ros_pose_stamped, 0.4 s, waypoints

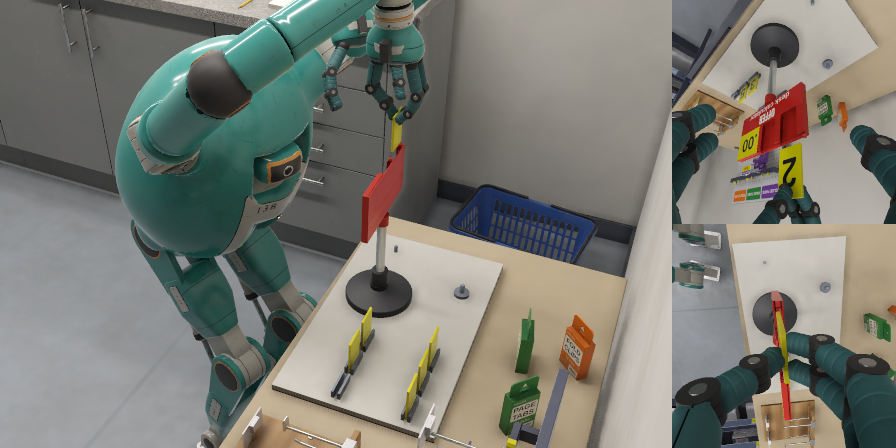R 451 -56 357, 9 2 -100, 97 23 9, 0, tips 0 -7 145, 12 7 146, -12 8 146. L 355 -3 330, 46 -32 -83, 58 82 1, 99, tips 0 59 146, 12 -57 147, -12 -58 147. Base. Camera 1061 -1018 985, -48 64 -60, 79 61 0
right_pose: {position: {x: 0.4510, y: -0.0565, z: 0.3570}, orientation: {x: 0.619, y: 0.784, z: 0.034, w: 0.029}}
right_gripper: {position: 0.0000}
right_thumb: {thumb_x: 0.0000, thumb_y: -0.0069, thumb_z: 0.1446}
right_index: {index_x: 0.0115, index_y: 0.0073, index_z: 0.1464}
right_middle: {middle_x: -0.0115, middle_y: 0.0078, middle_z: 0.1462}
left_pose: {position: {x: 0.3550, y: -0.0028, z: 0.3302}, orientation: {x: 0.289, y: 0.911, z: -0.087, w: 0.282}}
left_gripper: {position: 0.0991}
left_thumb: {thumb_x: 0.0000, thumb_y: 0.0587, thumb_z: 0.1459}
left_index: {index_x: 0.0115, index_y: -0.0573, index_z: 0.1470}
left_middle: {middle_x: -0.0115, middle_y: -0.0576, middle_z: 0.1467}
base: {forward: 0.0000, left: 0.0000, turn_left: 0.000}

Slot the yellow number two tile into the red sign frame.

right_pose: {position: {x: 0.4528, y: -0.0563, z: 0.3513}, orientation: {x: 0.627, y: 0.778, z: 0.034, w: 0.030}}
right_thumb: {thumb_x: 0.0000, thumb_y: 0.0198, thumb_z: 0.1277}
right_index: {index_x: 0.0115, index_y: -0.0151, index_z: 0.1340}
right_middle: {middle_x: -0.0115, middle_y: -0.0151, middle_z: 0.1343}
left_pose: {position: {x: 0.3551, y: -0.0028, z: 0.3301}, orientation: {x: 0.289, y: 0.911, z: -0.087, w: 0.282}}
left_gripper: {position: 0.0997}
left_thumb: {thumb_x: 0.0000, thumb_y: 0.0590, thumb_z: 0.1459}
left_index: {index_x: 0.0115, index_y: -0.0577, index_z: 0.1470}
left_middle: {middle_x: -0.0115, middle_y: -0.0580, middle_z: 0.1467}
